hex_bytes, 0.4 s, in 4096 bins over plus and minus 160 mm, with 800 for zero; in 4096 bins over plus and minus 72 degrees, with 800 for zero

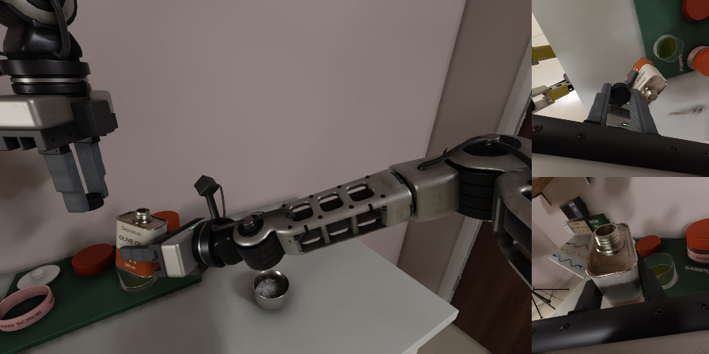R -203 259 329, -93 25 26, 32 21 93, 43. L -222 138 273, 0 100 0, 3 0 100, 26. Base. Camera 426, 0 38 92, 100 0 0

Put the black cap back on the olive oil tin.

6B7818348A5976C68BB184E28618C97FE802C89FFF800800800
